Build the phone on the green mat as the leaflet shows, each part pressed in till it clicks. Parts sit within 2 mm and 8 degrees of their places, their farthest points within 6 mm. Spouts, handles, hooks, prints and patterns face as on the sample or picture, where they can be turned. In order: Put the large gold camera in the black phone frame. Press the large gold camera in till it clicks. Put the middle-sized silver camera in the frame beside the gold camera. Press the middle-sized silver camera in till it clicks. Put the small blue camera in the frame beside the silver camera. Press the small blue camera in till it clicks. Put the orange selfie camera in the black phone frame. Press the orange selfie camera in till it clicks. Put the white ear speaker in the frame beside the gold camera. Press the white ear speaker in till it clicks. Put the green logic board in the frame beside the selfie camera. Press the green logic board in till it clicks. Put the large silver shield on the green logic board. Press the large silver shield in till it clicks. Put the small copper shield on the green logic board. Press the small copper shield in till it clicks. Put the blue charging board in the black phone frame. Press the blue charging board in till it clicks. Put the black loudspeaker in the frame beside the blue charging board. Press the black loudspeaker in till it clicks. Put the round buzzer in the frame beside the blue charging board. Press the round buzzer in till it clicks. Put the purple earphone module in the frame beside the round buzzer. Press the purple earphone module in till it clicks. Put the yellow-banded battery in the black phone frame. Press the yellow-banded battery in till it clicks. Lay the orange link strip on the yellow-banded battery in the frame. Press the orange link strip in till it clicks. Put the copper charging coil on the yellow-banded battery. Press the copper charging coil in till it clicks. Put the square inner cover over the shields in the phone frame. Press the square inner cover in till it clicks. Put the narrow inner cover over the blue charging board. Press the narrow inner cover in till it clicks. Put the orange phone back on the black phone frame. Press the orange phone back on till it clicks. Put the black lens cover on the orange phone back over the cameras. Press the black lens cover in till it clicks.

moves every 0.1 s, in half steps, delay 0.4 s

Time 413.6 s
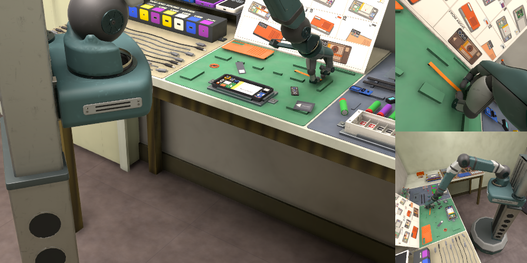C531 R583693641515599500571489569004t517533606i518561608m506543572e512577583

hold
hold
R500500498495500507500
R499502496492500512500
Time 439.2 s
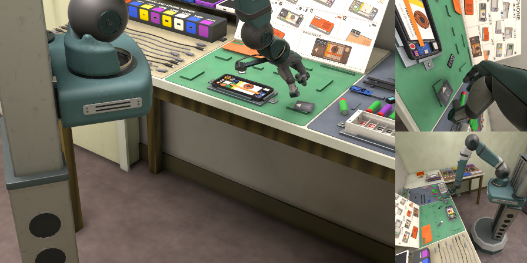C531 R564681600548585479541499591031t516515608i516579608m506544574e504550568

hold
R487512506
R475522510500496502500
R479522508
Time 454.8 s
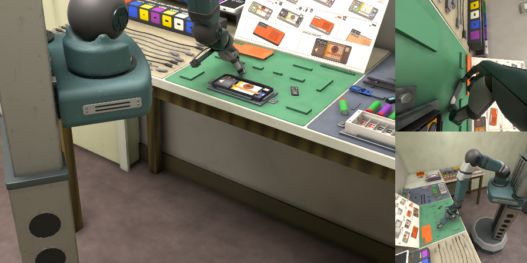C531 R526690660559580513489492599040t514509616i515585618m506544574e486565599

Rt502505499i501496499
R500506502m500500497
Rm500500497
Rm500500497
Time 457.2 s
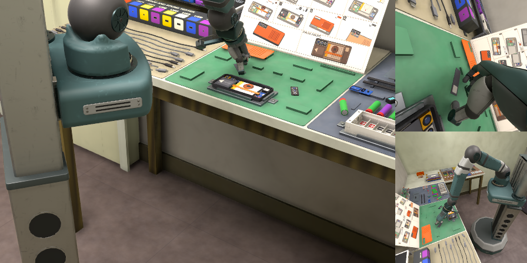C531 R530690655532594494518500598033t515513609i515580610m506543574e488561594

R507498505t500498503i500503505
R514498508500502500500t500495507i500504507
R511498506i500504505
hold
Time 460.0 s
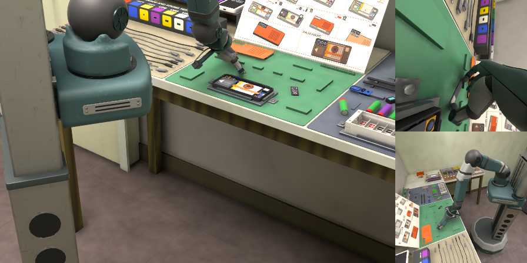C531 R526691661563577512481501598039t515510614i515585616m506543574e486566599

R500508502t501505500i501494500m500500497
Rt501505500i501494500
Ri501495499m500500497
Rm500500497
R502506498m500500497
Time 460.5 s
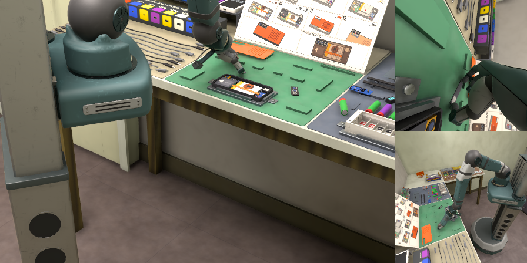C531 R526691661563577512481500598037t514511613i515583615m506543573e486566599

R505498493500502500500t502504499i501496499m500500497
R508492486t502503500m500500497
R514492477500504500500m500501498
R517496471500506500500t500503500
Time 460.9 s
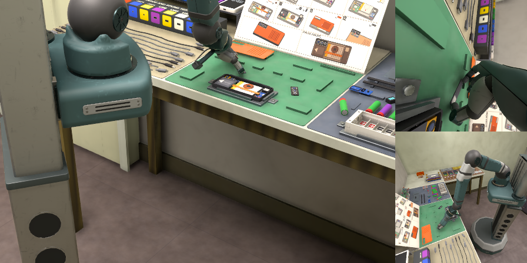C531 R526691661563577512481500598036t514512613i515582615m506543569e486566600

R514502477i500497500
R508506488498504502500
R506506497498510511500m500500501
R504502499497516521500
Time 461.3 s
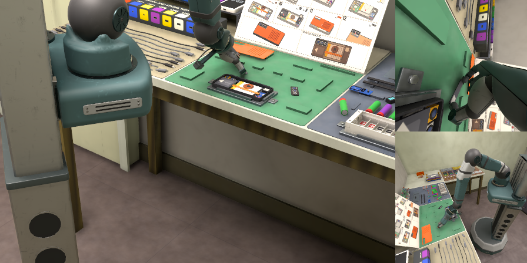C531 R528690657564576511483500599036t515512613i515582614m507544566e486565598

R504500501498520527500
R504500501498522527500
R504500501498522525500
R504500501500524524500
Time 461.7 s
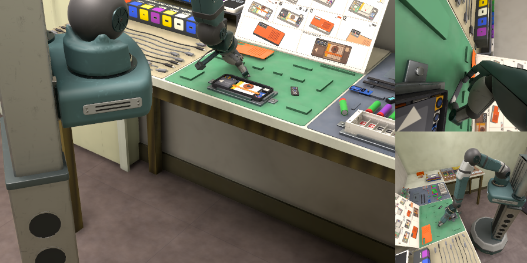C531 R529691655560580507489500599036t514512613i515582615m506544566e488564597

R504500501502524524500
R504500501502524522500i501497500
R502498502500514514500
R502492500501506504500t500503499
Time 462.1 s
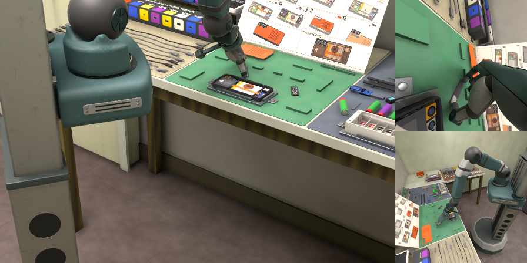C531 R530691655544590498504500600036t514512613i515582614m506544567e488563596

R501480494
R500470490
R498478490
R501490496
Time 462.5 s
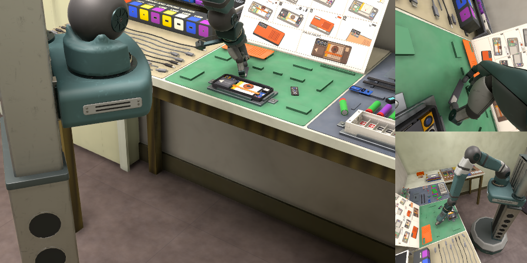C531 R529691655532595494517501598037t515512613i515582615m506544567e489562595

hold
hold
R499486494500510510500i500496499
R498472488499520518500t500504500i500495499m500500499
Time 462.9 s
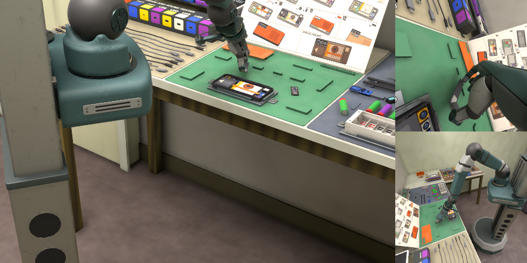C531 R529687654532594494518500598037t514512613i515583615m506544567e488558593

R497472484500528522500
R497484484500530524500m500500498
R498492486500530524500
R498496488500530524500
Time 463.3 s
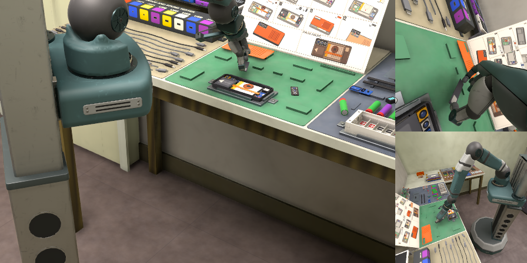C531 R529685653528596493522501597037t514512613i515582615m506544567e488557592

R498496488500532522500
R500494488500532522500
R500494488498532523500
R500494488497532521500
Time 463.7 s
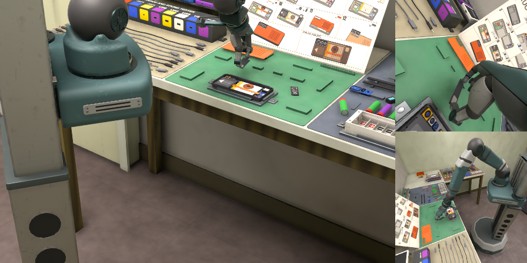C531 R528682650509599489541506591037t514512613i515582614m506544565e487553589

R500496490497532521500
R500496490497534521500
R502496489497534519500
R502494489497534519500
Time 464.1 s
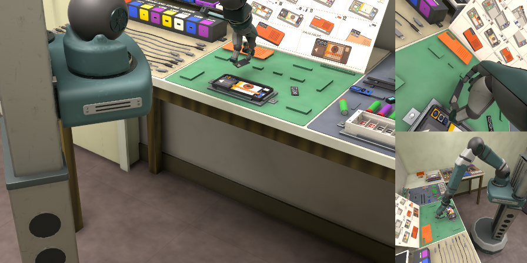C531 R527681647490599489560515579037t514512613i515582614m506544565e488552588

R502496489497534517500
R502496489497534517500
R502498489495534517500
R502496489495534517500
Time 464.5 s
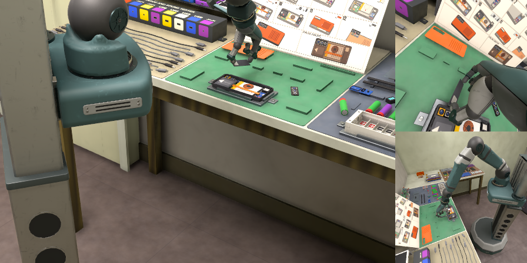C531 R526680645474596492574526562037t514512613i515582614m506544565e489552587

R504496489494534515500
R504496489494534515500
R505498491494536515500
R505498491494536513500
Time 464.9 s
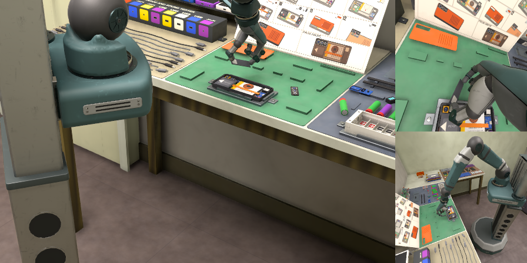C531 R526679644460592498583537541037t514512613i515582614m506544565e490552586

R504498489492536514500
R504498489492536514500
R506498489492536512500
R506498489492534512500
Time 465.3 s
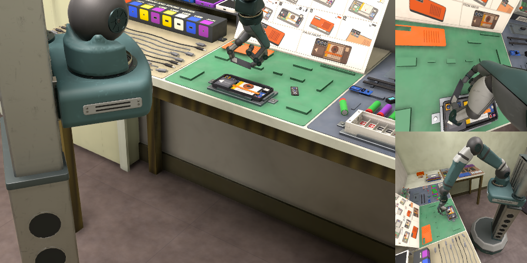C531 R526678642451587506586548518037t514512613i515582614m506544565e491552586

R506500489491534510500
R507500491491536510500
R506500489490536510500
R506500489490536510500
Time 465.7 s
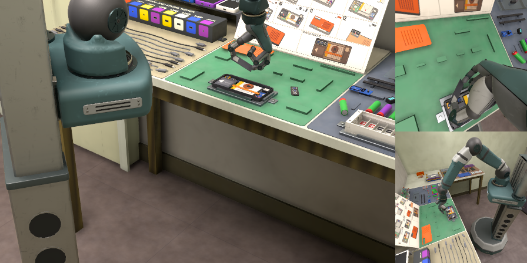C531 R527678640446583515583556493037t514512613i515582614m506544565e492553585

R506500489489536508500
R506500489489536508500
R506500489487536506500
R506502487487536506500
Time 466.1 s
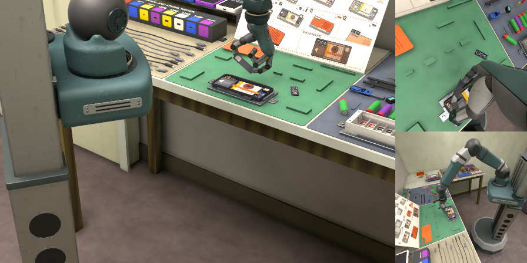C531 R528677638445580524573560468037t514512613i515582614m506544565e494554585

R506504487487536506500
R508502486487536504500
R508502486487536504500
R506502487485536505500
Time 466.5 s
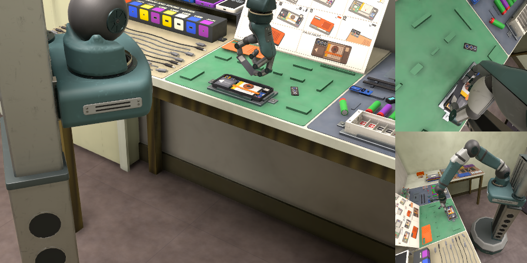C531 R530677636448579532558560446037t514512613i515582614m506544565e495556585

R506502487485534505500
R506504487484534503500
R507504485484536503500
R506504485482534503500
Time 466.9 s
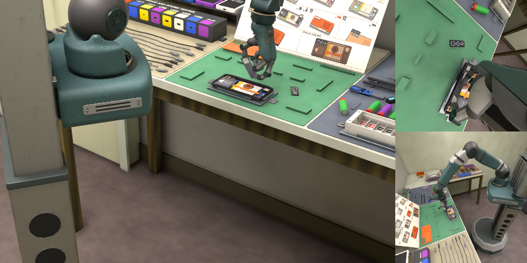C531 R531678633454581537539556427037t514512613i515582614m506544565e497558586

R506502485482534503500
R506502485482534501500
R505504483482534499500
R505506483482534499500
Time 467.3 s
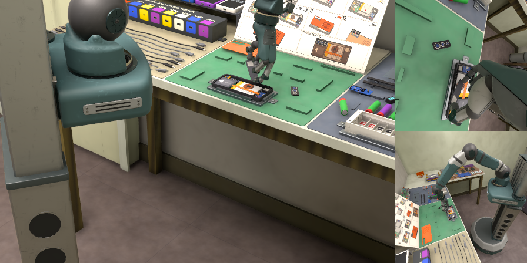C531 R533679630462584539517548414037t514512613i515582614m506544565e499561586

R507504483480534499500
R507504483480532499500
R505504483480532499500
R505504483477532498500
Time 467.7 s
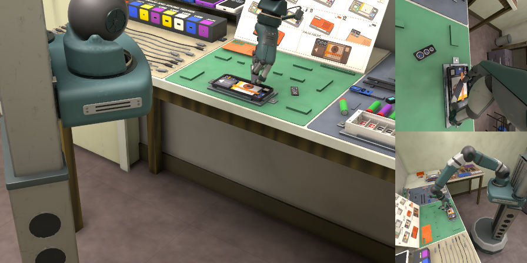C531 R535680627470588536494536407037t514512613i515582614m506544565e501564587

R505504481477532498500
R505504481477530498500
R505504481477530498500
R505506481477530496500
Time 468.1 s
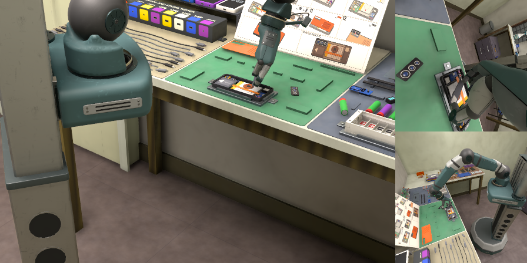C531 R536681623479593528472522407037t514512613i515582614m506544565e503568587

R503512481479528495500
R501518482483522497500
R502516487489512498500
R501506496
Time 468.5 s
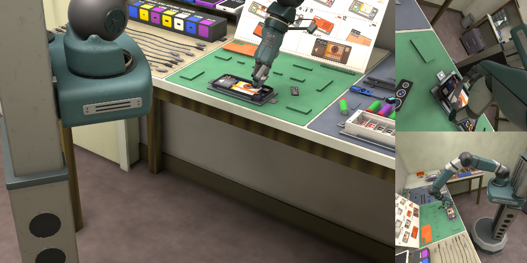C531 R538682619485597517452508413037t514512613i515582614m506544565e505572588

hold
R498500500500500500500
hold
R500504500
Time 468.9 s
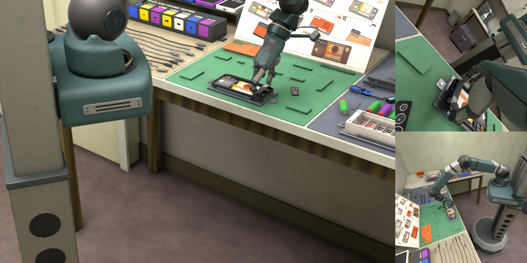C531 R538685615489599508440500420037t514512613i515582614m506544565e507577588

R500506500
R500508500
R500506500
hold
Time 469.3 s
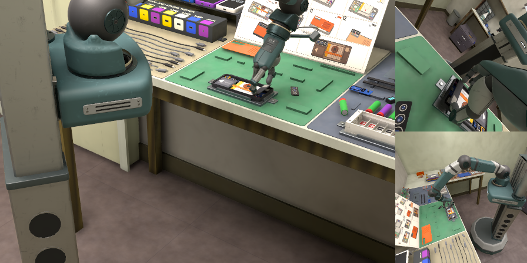C531 R538685615489599508440500420037t514512613i515582614m506544565e507577589

Rt501503499
hold
Rt501497500i500503500m500499509
Rt500499500i500500499m500499508
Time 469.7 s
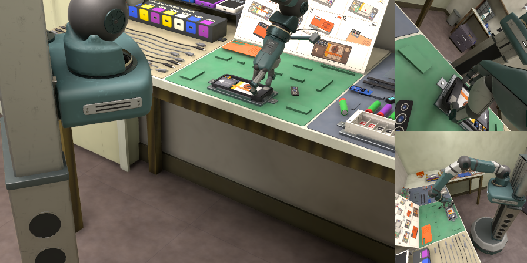C531 R538686615489599508440500420032t514514613i515579614m506544565e507578589

Rt500501500i500499499m500500502
Rt500498499i500502498m500500499
Rt500499499i500502500m500500502
R498498500t500502499i500499500m500500501
Rt500499500i500501500m500501503
